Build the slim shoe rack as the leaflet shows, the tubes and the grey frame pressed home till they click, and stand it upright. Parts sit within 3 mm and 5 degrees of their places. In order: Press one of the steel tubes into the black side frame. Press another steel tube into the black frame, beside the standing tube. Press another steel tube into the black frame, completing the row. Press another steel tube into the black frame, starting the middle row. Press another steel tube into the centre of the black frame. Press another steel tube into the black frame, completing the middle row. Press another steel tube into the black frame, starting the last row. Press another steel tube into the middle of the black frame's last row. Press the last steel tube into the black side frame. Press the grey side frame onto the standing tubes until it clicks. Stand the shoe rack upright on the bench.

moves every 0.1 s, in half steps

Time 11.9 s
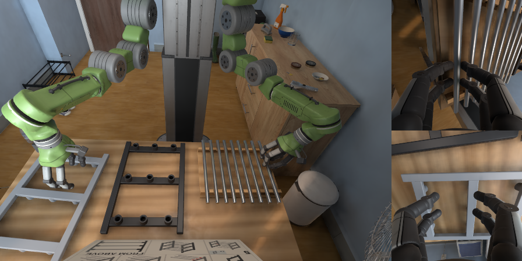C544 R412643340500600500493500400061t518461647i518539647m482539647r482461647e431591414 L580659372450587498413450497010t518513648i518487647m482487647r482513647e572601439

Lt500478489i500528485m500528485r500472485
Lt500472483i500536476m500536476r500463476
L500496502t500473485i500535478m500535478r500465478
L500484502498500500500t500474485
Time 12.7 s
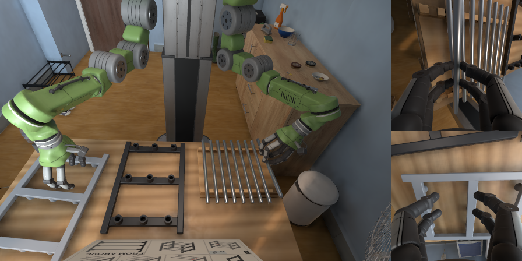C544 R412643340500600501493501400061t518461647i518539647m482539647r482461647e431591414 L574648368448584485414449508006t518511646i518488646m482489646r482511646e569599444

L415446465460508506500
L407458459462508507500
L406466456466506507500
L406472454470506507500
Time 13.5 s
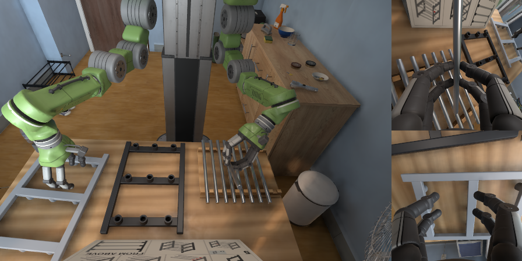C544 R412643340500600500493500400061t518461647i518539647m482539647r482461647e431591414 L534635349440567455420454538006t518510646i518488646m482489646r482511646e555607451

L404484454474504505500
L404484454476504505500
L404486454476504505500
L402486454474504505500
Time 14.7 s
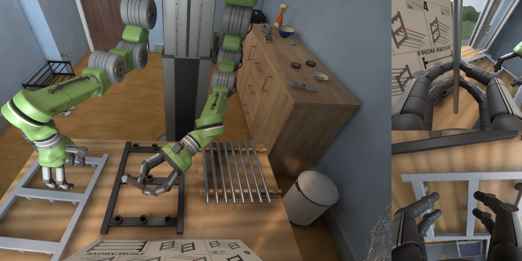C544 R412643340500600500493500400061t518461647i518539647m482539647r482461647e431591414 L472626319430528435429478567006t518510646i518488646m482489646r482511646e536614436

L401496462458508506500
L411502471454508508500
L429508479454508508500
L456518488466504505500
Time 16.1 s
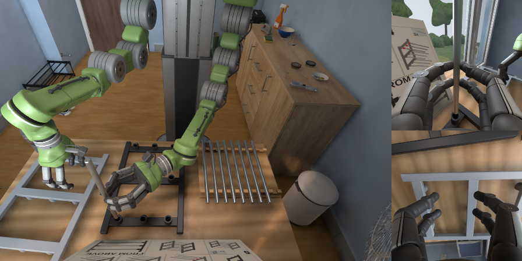C544 R412643340500600500493500400061t518461647i518539647m482539647r482461647e431591414 L453628313425500434434500575006t518510646i518488646m482489646r482511646e527622427

hold
hold
L504506506498500500500
L504512506
L504518506
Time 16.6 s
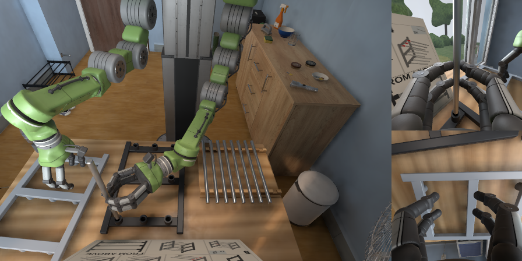C544 R412643340500600500493500400061t518461647i518539647m482539647r482461647e431591414 L453630313425500434434500575006t518510646i518488646m482489646r482511646e527623427

L502518504498500500500
L502526504
L502528502
L502532502502500498500e498512496
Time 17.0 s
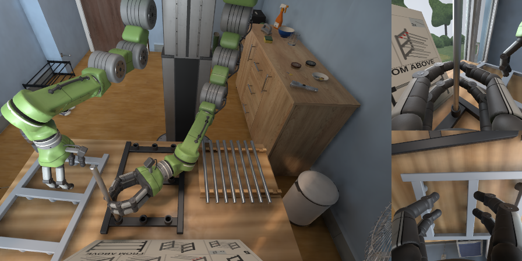C544 R412643340500600500493500400061t518461647i518539647m482539647r482461647e431591414 L453636313425500434434501575006t518511646i518488646m482489646r482511646e527624427

Re500498498 L502530502e498508496
L504534504504500498500
L504542504
R500504500500500500500 L504544504
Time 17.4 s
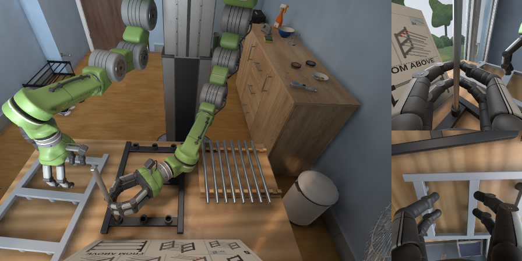C544 R412642341500600500493500400061t518461647i518539647m482539647r482461647e431590414 L453637313425499434434501575006t519510646i518488646m482489646r482511646e526625426

R500502498
hold
hold
L502520504504500498500t500486494i500519491m500519491r500481491
L502504504500500500500t500499500i500501500m500501500r500499500
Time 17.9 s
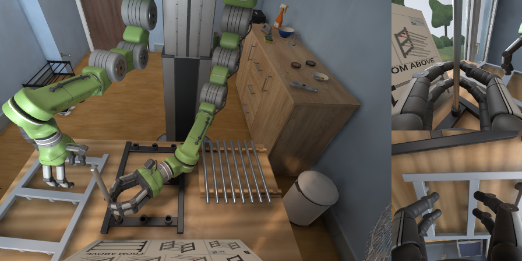C544 R412642341500600500493500400061t518461647i518539647m482539647r482461647e431591414 L453637313425499434434501575006t519511646i518488646m482489646r482511646e526625426

L502500504t500501500i500499500m500499500r500501500
Lt500502500i500499500m500499500r500501500
Lt500502499i500499499m500499499r500501499
Lt500502499i500498499m500498499r500502499
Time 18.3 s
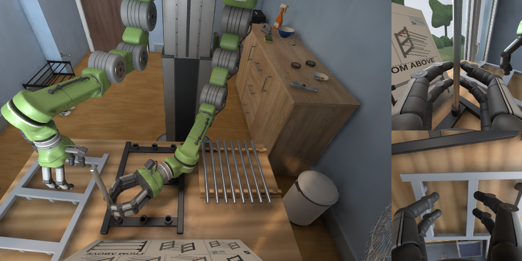C544 R412643340500600500493500400061t518461647i518539647m482539647r482461647e431591414 L453637313425499434434501575012t519513646i518486646m482486646r482514646e527626427

Lt500507500i500492500m500492500r500508500
L504496506i500492500m500491500
L514496513t499506501i500494501m500494501r500506501
L529498521i500498500
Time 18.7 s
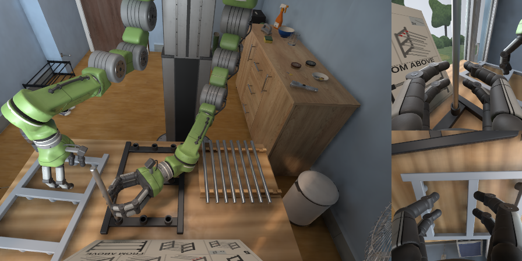C544 R412643340500600500493500400061t518461647i518539647m482539647r482461647e431591414 L454637314425499434434501575025t519520646i518479646m482479646r482521646e527626428

L553498538508498498500
L576498551520496497500e542536562
L592498557532494497500
L598500554540492496500
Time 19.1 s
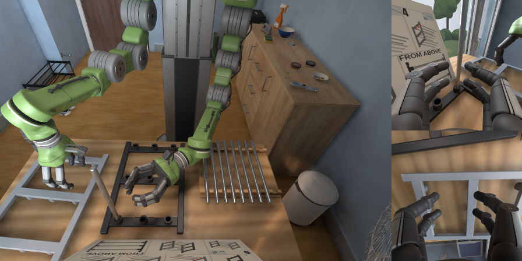C544 R412643340500600500493500400061t518461647i518539647m482539647r482461647e431590414 L468637323426509433432493573027t518521647i518479646m482478647r482521646e535633440

R502500502 L600504550542492494500
L602504546540492496500
L602504546536494495500
L602504546534494495500
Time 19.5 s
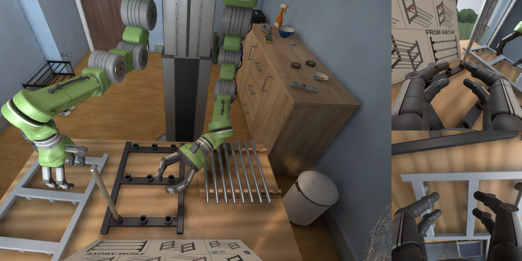C544 R412643340500600500493500400061t518461647i518539647m482539647r482461647e431590414 L488639333431530434428476565027t518521647i518479646m482478647r482521646e543632450

L604504546532494495500
L604506546532496495500
L602506546532496495500
L602506544530496495500
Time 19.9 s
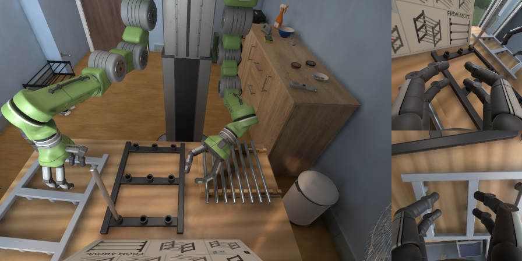C544 R412643340500600500493500400061t518461647i518539647m482539647r482461647e431590414 L510641342435547440424465555027t518521647i518479646m482478647r482521646e548630455

L602506544530496495500
L604506544530496495500e526484497
L602506544530496495500e526484489
L602506544532496495500
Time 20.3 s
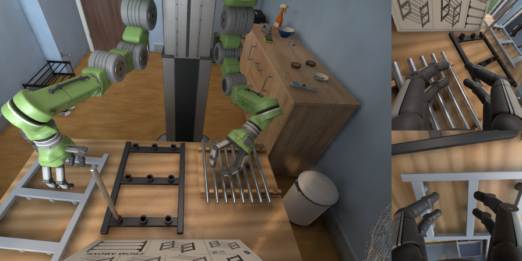C544 R412643340500600500493500400061t518461647i518539647m482539647r482461647e431590414 L528643350438559448422458546027t518521647i518479646m482478647r482521646e553627456

L602506544532494495500
L604506544534494495500
L602506544536496495500
L602506544538496495500
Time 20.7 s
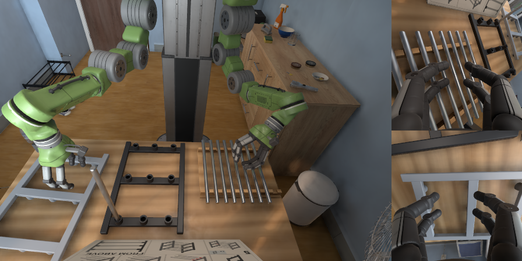C544 R412643340500600500493500400061t518461647i518539647m482539647r482461647e431590414 L552645361442573462418450529027t518521647i518479646m482478647r482521646e560621453

L600510544540494494500
L597512542546492492500
L583514535550492492500
L565514526548492492500
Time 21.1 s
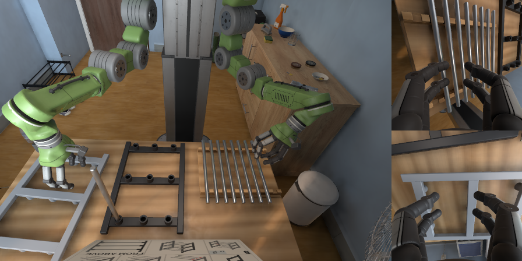C544 R412643340500600500493500400061t518461647i518539647m482539647r482461647e431590414 L572648369447583484415448509027t518521647i518479646m482478647r482521646e568609446

L537518517534494493500
L514520513520498495500
L500514508
L498504504502500500500
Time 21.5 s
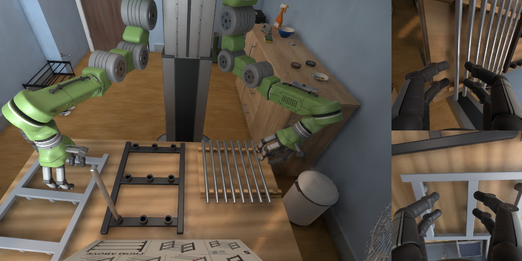C544 R412643340500600500493500400061t518461647i518539647m482539647r482461647e431590414 L577652372450587498413450497027t518521647i518479646m482478647r482521646e570604441

hold
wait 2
L500498502
hold
L498498502
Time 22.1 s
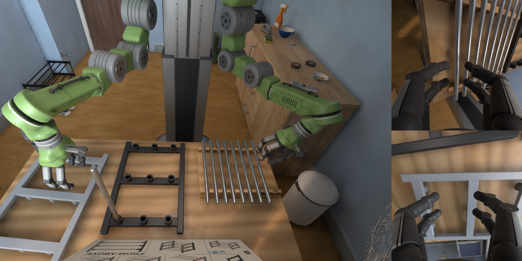C544 R412643340500600500493500400061t518461647i518539647m482539647r482461647e431590414 L577652372450586498414450497027t518521647i518479646m482478647r482521646e570604441

hold
hold
hold
L488524502t500494500i500504500m500505500r500495500
L476544499
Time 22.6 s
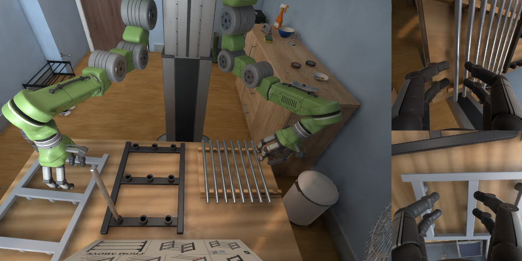C544 R412643340500600500493500400061t518461647i518539647m482539647r482461647e431590414 L576652372450587498414450497027t518521647i518479646m482478647r482521646e570605441

L476542499t500494500i500504500m500505500
L484522499500500498500t500494500i500504500m500505500r500495500
Lt500494500i500504500m500505500r500495500
L498502504t500494500i500504500m500505500
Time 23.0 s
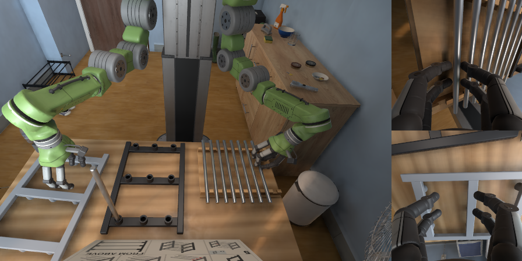C544 R412643340500600500493500400061t518461647i518539647m482539647r482461647e431590414 L572660371451587498413451497012t518512647i518484646m482485647r482515647e568610441

Lt500499499i500504500m500505500r500495500
Lt500500499i500504500m500500499r500495500
L500500502t500497499i500501500m500503499r500499500
Lt500486495i500514494m500516493r500485493
Lt500477489i500527486m500530485r500472484
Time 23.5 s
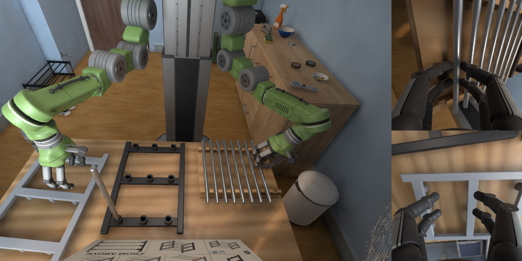C544 R412643340500600500493500400061t518461647i518539647m482539647r482461647e431590414 L572660371451587498413450497009t518511647i518486647m482487647r482512647e568610441

Lt500472483i500536477m500538476r500464476
Lt500473484i500535478r500466478
L500496502m500537477
L500484502498500500500
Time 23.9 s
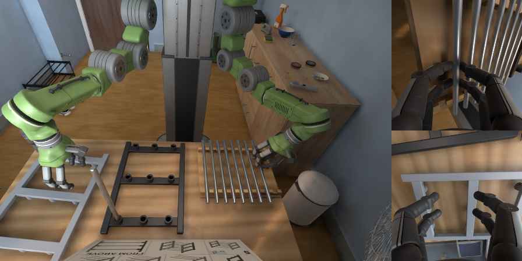C544 R412643340500600500493500400061t518461647i518539647m482539647r482461647e431590414 L572660371451587498413450497006t518509646i518487646m482488646r482510645e568610441

L496468500494500502500
L480444491480504503500
L461428481464506505500
L437428468456508506500
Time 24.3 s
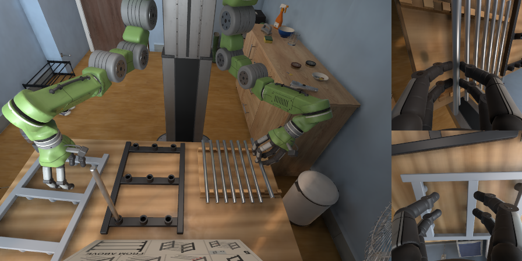C544 R412643340500600500493500400061t518461647i518539647m482539647r482461647e431590414 L568650369449585488414449506006t518509646i518487646m482488646r482510645e566608445

L422440457454508508500
L414454451458508508500
L410464447462508507500
L408472445464508507500
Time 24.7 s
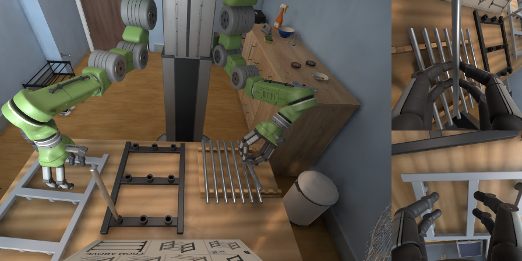C544 R412643340500600500493500400061t518461647i518539647m482539647r482461647e431590414 L553640360444577468417450524006t518509646i518487646m482488646r482510645e560614449

L408474445466506507500
L406476446468506507500
L406476446468506505500
L406480444468504505500
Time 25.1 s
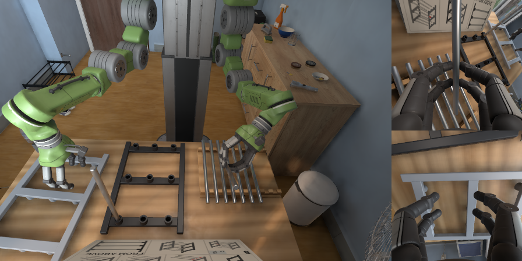C544 R412643340500600500493500400061t518461647i518539647m482539647r482461647e431590414 L531634346439564453421455542006t518509646i518487646m482488646r482510645e554618447

L406482444470504505500
L404484444470504505500
L406484444468504505500
L406484444468506505500
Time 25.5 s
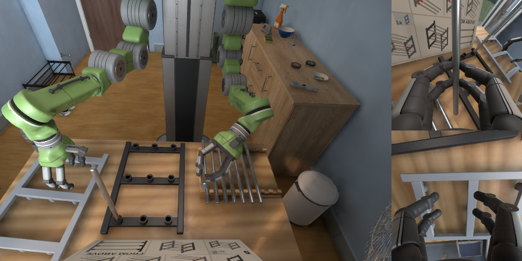C544 R412643340500600500493500400061t518461647i518539647m482539647r482461647e431590414 L511630334436551443424463553006t518509646i518487646m482488646r482510645e549621444

L404484446466506507500
L404486446464506507500
L404488446462506507500
L404490448458506506500
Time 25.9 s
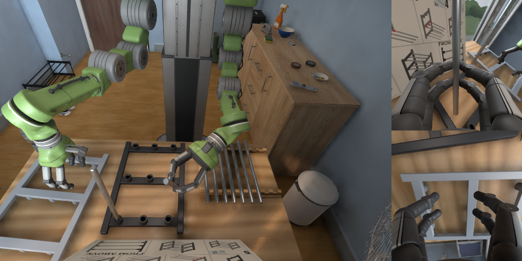C544 R412643340500600500493500400061t518461647i518539647m482539647r482461647e431590414 L491627322431533436428475565006t518509646i518487646m482488646r482510645e542622438

L406496454454506506500
L421502467450508508500
L439510478452508508500
L464518487464506507500
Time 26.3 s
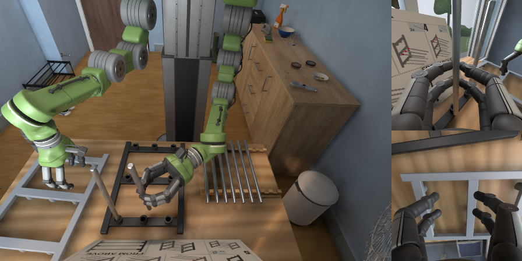C544 R412643340500600500493500400061t518461647i518539647m482539647r482461647e431590414 L475626315426511433433492573006t518509646i518487646m482488646r482510645e536626432

L484520495480502503500
L498512500492500502500
hold
L502498504
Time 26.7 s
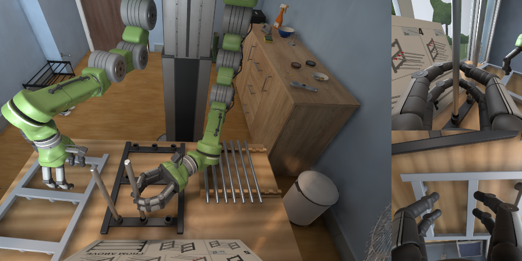C544 R412643340500600500493500400061t518461647i518539647m482539647r482461647e431590414 L472629313425500434434500575006t518509646i518487646m482488646r482510645e536627431

hold
hold
L500502502498500500500
L500508504496500500500
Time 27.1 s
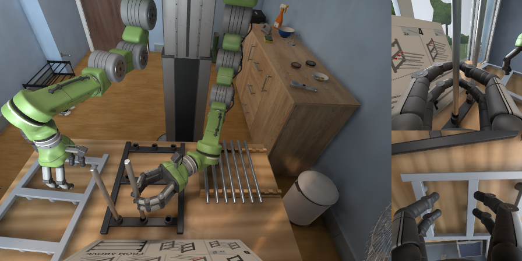C544 R412643340500600500493500400061t518461647i518539647m482539647r482461647e431590414 L471629313425500434434500575006t518509646i518487646m482488646r482510645e535628431

L500516504
L502522504
L502526502
L502528502
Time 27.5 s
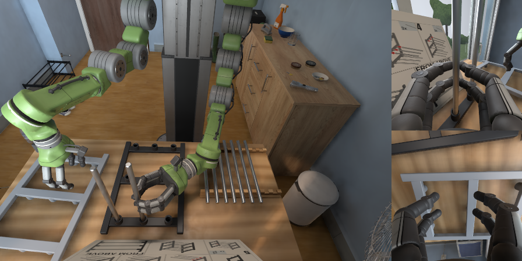C544 R412643340500600500493500400061t518461647i518539647m482539647r482461647e431590414 L471634314425499434434502575006t518509646i518487646m482488646r482510645e535629431

L502528502
L502530502502500498500
L502534504
L502540504506500498500
